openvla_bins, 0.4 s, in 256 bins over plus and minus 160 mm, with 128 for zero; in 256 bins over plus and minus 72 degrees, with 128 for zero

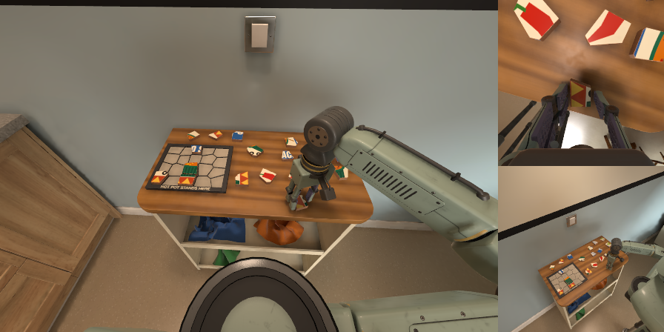R 149 93 538, -1 66 75, 97 -19 18, 45. Base. Camera 1341, 0 -66 -75

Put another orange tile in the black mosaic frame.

128 128 129 128 128 128 68 128 128 128
